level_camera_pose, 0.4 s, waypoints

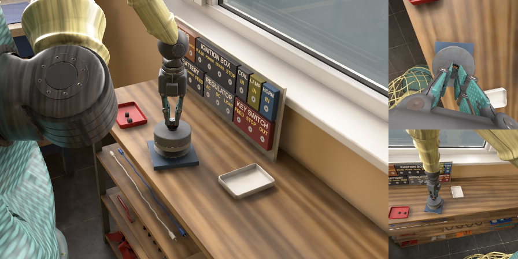R -47 750 1215, -1 100 1, 100 1 -1, 16. Base. Camera 898, 1 55 84, 100 -2 0
R488688554499600501600501499016 B500500500

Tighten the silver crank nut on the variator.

R488687554499600501600501499028
